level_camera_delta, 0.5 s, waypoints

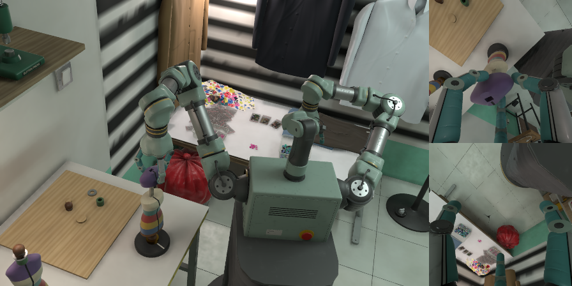R 426 1021 1357, 0 100 0, -100 0 3, 142, tips 0 -82 147, 71 41 147, -71 41 147. L -104 878 959, -1 100 -1, 63 1 78, 48, tips 0 30 145, 29 -15 146, -29 -15 146. Base. Camera 1191, 5 62 79, 100 -8 0

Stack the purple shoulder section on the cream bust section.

R500500500500500500500 L500524500500500500485t500497499i491503497m509503497 B500500500
